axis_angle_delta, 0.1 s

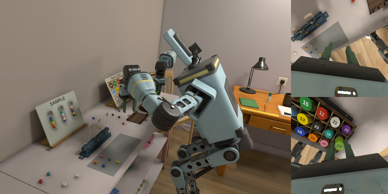R 403 -150 90, 1 0 -100, 70 -71 1, 28. L 381 420 180, 0 0 -100, -70 -71 0, 42. Base. Camera -43 1348 677, 32 -87 -38, -92 -37 8

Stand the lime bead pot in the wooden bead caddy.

right position: 0.0 -0.1 -0.3; rotation: -0.09 0.23 -0.97 0.1; gripper: 2.2
left position: 0.0 0.0 0.0
